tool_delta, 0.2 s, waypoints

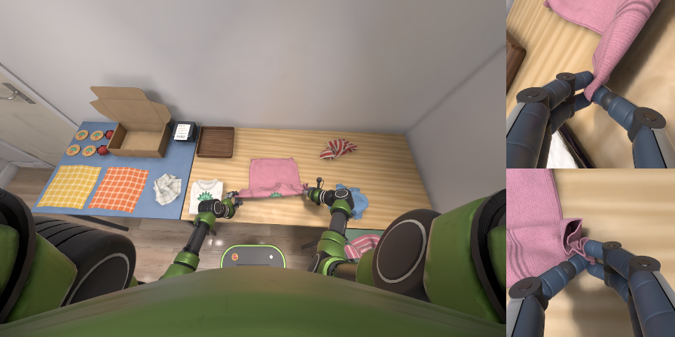R 304 960 355, 0 86 51, 100 0 1, 0, tips 0 -9 145, 12 2 147, -12 2 146. L -91 947 321, 23 64 73, 42 61 -67, 0, tips 0 6 146, 12 -5 147, -12 -5 146. Base. Head 0 63. Camera 1003, 0 89 45, 100 0 0

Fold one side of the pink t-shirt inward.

R483499504500499500500t500529482i500476486m500478487 L489521499500500500500t500470480i500524486m500523487 B500500500
